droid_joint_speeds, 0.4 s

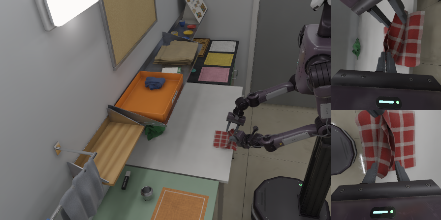R joints -2 -1 -21 78 -4 -60 -66, 453 -42 44, 24 17 -96, 97 -1 24, 43. L joints -20 -5 3 82 -32 -9 -91, 441 65 75, 71 -50 -49, -57 0 -82, 2. Torso joints 944. Base. Camera 368 1442 1324, 27 -76 -59, -96 -27 -8

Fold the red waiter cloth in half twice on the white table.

[0.02, -0.01, 0.00, -0.05, 0.00, 0.03, 0.00, 0.61, 0.00, 0.00, 0.00, 0.00, 0.00, 0.00, 0.00, 1.00, 0.000, 0.000, 0.000, 0.000]
